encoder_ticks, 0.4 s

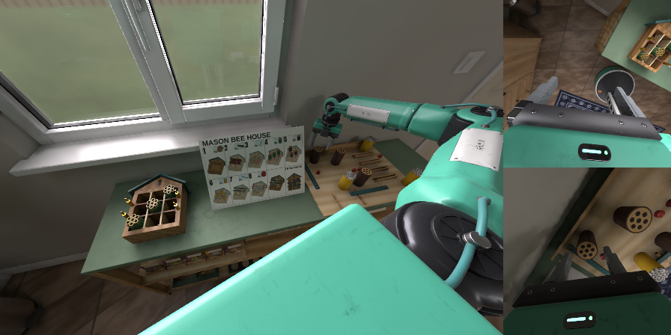R joints 93 81 -107 86 -89 76 -118, 516 -632 126, 0 0 -100, -84 -54 0, 62. L joints -12 119 22 97 119 -94 17, 491 505 443, 0 0 -100, 0 -100 0, 110. Torso joints 647. Base. Head -28 48. Camera 123 -38 657, 59 -32 -74, -48 -88 0
3103,2967,833,3026,1039,2910,708,62,1908,3399,2303,3155,3401,980,2243,110,647,0,0,2048,1724,2592

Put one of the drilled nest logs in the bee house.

3103,2967,834,3029,1038,2910,712,62,1908,3399,2303,3155,3401,980,2243,110,647,0,0,2048,1725,2592
